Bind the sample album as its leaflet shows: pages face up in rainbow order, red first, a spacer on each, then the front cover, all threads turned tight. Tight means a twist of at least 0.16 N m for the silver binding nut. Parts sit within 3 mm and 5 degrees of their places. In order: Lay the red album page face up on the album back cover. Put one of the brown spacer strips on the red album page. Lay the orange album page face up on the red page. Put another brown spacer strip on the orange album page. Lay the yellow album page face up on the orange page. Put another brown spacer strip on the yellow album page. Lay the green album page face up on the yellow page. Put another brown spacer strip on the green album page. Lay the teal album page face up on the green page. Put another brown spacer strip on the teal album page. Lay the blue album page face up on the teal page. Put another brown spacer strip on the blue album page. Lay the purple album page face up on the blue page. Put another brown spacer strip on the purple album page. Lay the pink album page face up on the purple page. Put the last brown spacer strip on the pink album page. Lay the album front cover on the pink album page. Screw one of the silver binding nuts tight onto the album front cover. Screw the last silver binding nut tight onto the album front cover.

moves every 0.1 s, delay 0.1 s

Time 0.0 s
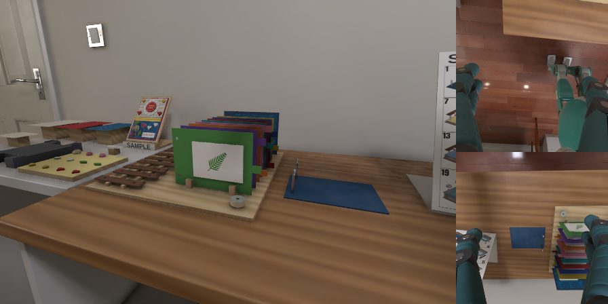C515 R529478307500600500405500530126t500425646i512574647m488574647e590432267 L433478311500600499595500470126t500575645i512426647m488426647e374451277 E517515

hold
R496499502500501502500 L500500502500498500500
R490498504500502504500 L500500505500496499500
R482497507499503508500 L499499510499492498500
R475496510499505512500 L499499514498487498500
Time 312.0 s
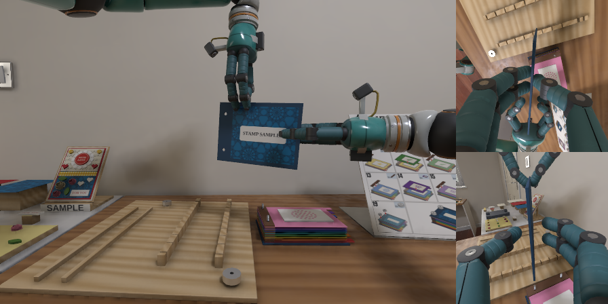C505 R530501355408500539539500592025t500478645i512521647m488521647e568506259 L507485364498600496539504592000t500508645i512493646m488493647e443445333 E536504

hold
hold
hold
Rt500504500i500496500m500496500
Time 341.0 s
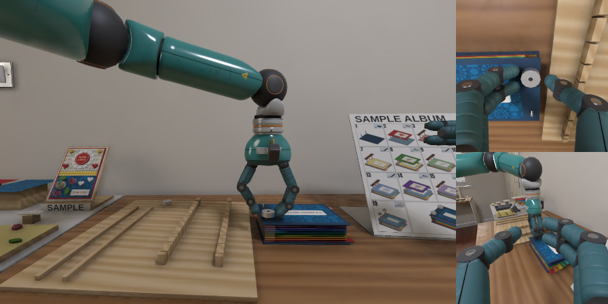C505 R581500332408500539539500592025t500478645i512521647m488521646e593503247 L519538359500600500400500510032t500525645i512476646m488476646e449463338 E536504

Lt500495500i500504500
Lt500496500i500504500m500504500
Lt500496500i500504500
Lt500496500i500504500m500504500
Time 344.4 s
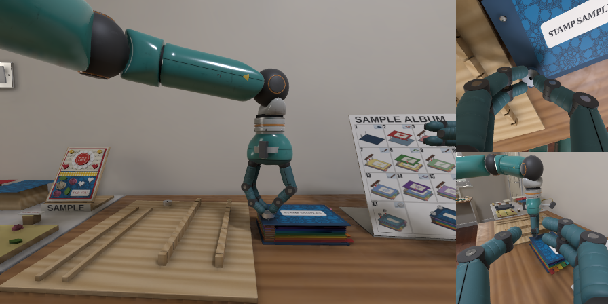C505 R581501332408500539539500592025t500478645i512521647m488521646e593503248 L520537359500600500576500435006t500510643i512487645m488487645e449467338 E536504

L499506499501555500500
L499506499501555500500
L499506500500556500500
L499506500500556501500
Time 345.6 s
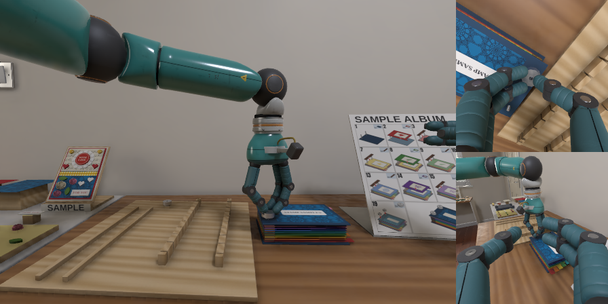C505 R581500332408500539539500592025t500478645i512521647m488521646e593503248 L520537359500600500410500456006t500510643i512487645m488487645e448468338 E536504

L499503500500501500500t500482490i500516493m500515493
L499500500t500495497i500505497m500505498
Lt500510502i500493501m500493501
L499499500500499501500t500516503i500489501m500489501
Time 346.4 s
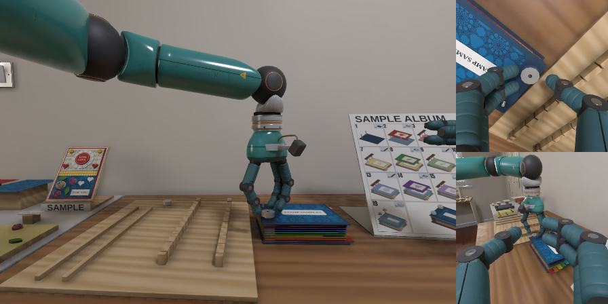C505 R581500332408500539539500592025t500478645i512521647m488521646e593503247 L519536359500600500420500441034t500527646i512475647m488476647e447468338 E536504

L501500499500451500500t500498500
L501500499499446500500t500499500
L501500500499444500500e503497500
L501500500500443500500
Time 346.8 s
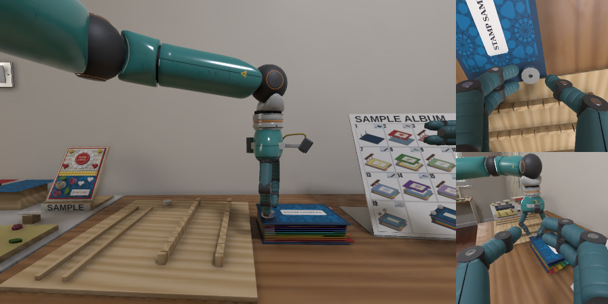C505 R581500332408500539539500592025t500478645i512521647m488521646e593503247 L520536358500600500493500400033t500526646i512475647m488476647e448467338 E536504

L501500500500442500500
L501501500499442500500
L501501501499442500500
L501500501499442500500e503496500
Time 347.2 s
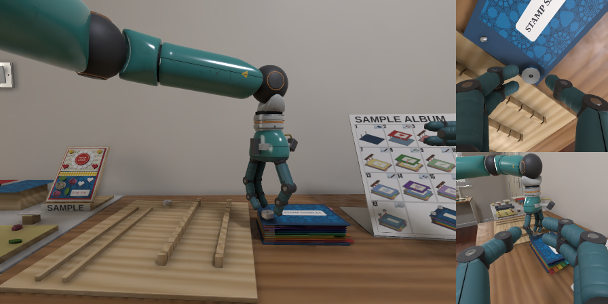C505 R581501332408500539539500592025t500478645i512521647m488521646e593503247 L520536358500600500564500423033t500526646i512475647m488476647e448467338 E536504

L501500500500443500500
L500500501500443501500
L500501501499443500500
L500500501499443500500
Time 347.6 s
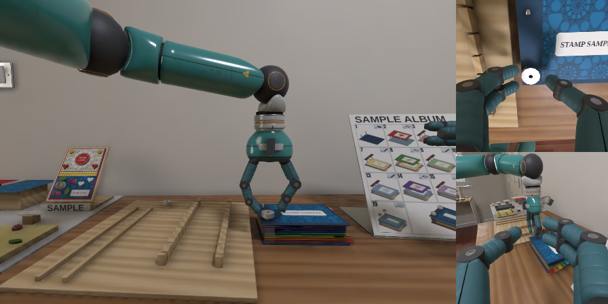C505 R581501332408500539539500592025t500478645i512521647m488521646e593503247 L520536359500600500600500499033t500526646i512475647m488476647e449466338 E536504

L499500501499442500500e502495500
L499500500500442500500
L500499501500442500500
L499500501499443500500
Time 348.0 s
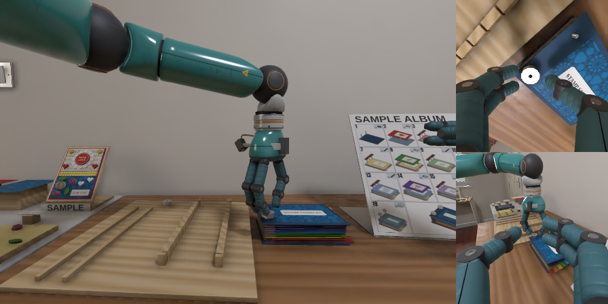C505 R581501332408500539539500592025t500478645i512521647m488521646e593503247 L520536359500600500556500583033t500526646i512475647m488476647e449464338 E536504

L499500500499442500500
L499500500499442501500
L499500500499443501500e501494499
L499500499500443500500
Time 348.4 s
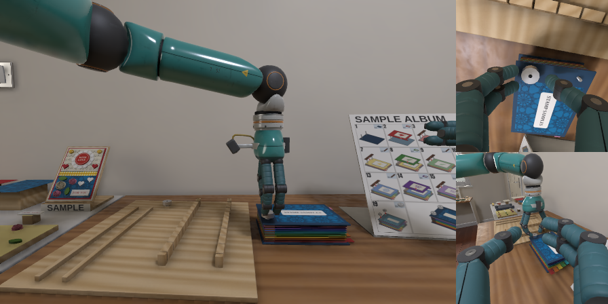C505 R581501332408500539539500592025t500478645i512521647m488521646e593503247 L520536359500600500473500596033t500526646i512475647m488476647e449463338 E536504

L500500499500442500500
L499501500499443500500
L500502500499448500500
L500503499500456500500
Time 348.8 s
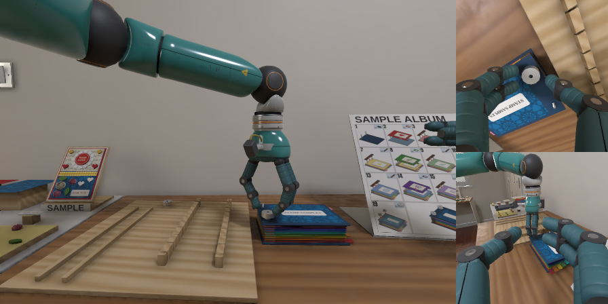C505 R581501332408500539539500592025t500478645i512521647m488521646e593503247 L519536359500600500415500552033t500526646i512475647m488476647e449462338 E536504

L500505499500467500500
L500505500500477500500
L500504500499488500500
hold
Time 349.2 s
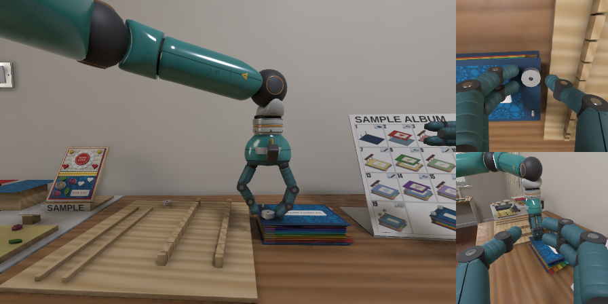C505 R581501332408500539539500592025t500478645i512521647m488521646e593503247 L520538359500600500401500510033t500526646i512475647m488476647e449463338 E536504

L500500500500500500500
hold
Lt500495500i500504500m500504500
L499500500i500505500m500505500
Lt500495500i500505500m500505500
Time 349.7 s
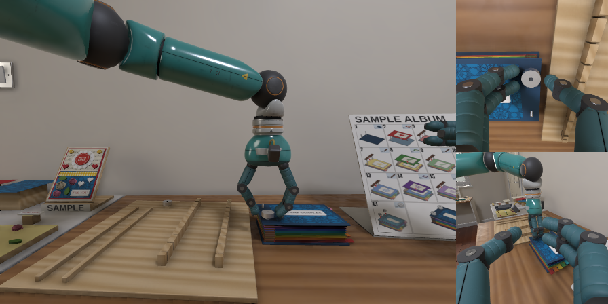C505 R581501332408500539539500592025t500478645i512521647m488521646e593503247 L519538359500600500400500509029t500523646i512477647m488477647e449463338 E536504

Lt500495500i500505500m500505500
Lt500495500i500505500m500505500
Lt500495500i500505500m500505500
Lt500499500i500501500m500501500
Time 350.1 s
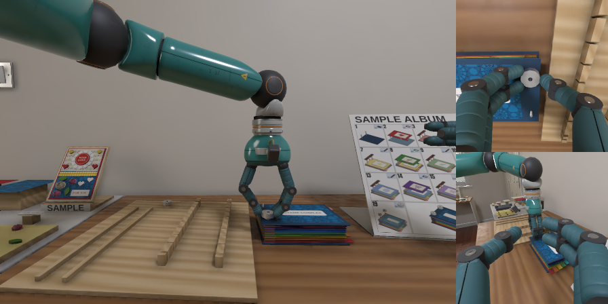C505 R581501332408500539539500592025t500478645i512521647m488521646e593503247 L519538359500600500400500509018t500518646i512482647m488483647e449463338 E536504

Lt500488495i500509497m500508497
Lt500478489i500517493m500516493
Lt500471484i500523489m500522490
Lt500473485
Lt500480489i500518492
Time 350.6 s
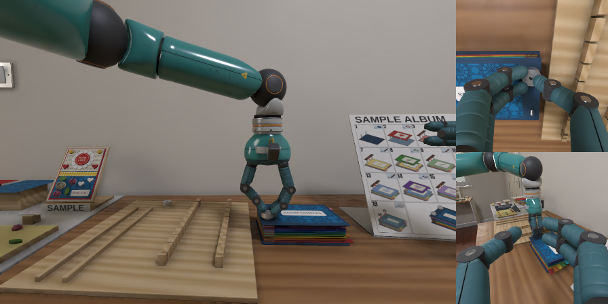C505 R581501332408500539539500592025t500478645i512521647m488521646e593503247 L519538359500600500400500509005t500510642i512487645m488488645e449463338 E536504

L499503500500501500500i500519492m500518492
L499504500500507500500t500479488i500519491
L500506500500517500500
L500506500500533500500
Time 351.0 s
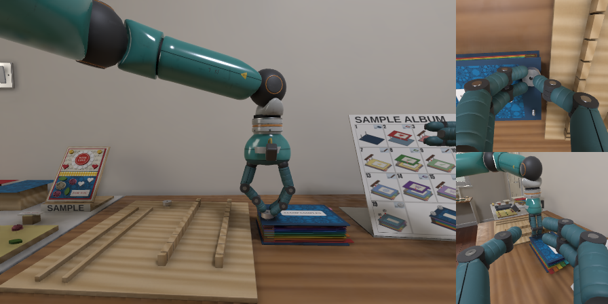C505 R581501332408500539539500592025t500478645i512521647m488521646e593503247 L519538359500600500401500517005t500510642i512487645m488488645e449463338 E536504

L500506501500547500500e500502500
L500506501500554501500e502502500
L500506501501555501500e500503500
L500506501501555500500
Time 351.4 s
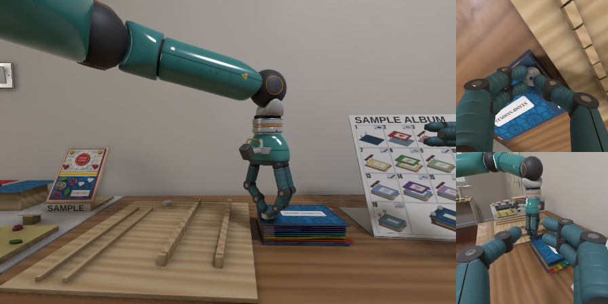C505 R581501332408500539539500592025t500478645i512521647m488521646e593503248 L520538359500600500435500576006t500510643i512487645m488488645e449463338 E536504

L500506501500555500500
L501506501500556500500
L501506501501556500500
L501506500501555500500
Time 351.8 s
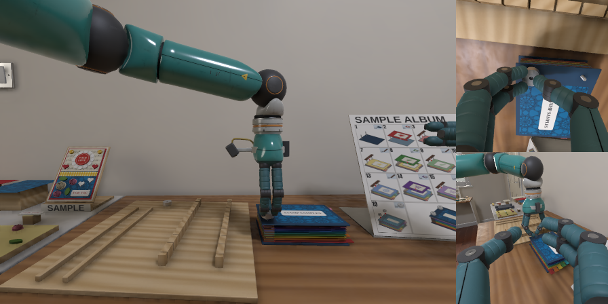C505 R581501332408500539539500592025t500478645i512521647m488521646e593503248 L520538359501600499512501599006t500510643i512487645m488487645e449465338 E536504

L501506500501555500500e501501500
L501506500501555500500
L501506500501555500500
L501506500501556500500
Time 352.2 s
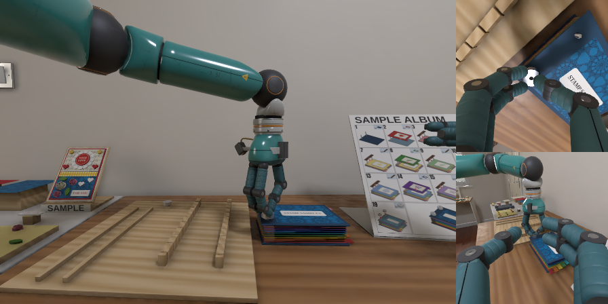C505 R581501332408500539539500592025t500478645i512521647m488521646e593503248 L520538359500600500580500560006t500510643i512487645m488488645e449465338 E536504

L501506499501556500500
L501506499500555500500
L501506499500555500500
L501506499500555500500e500502500
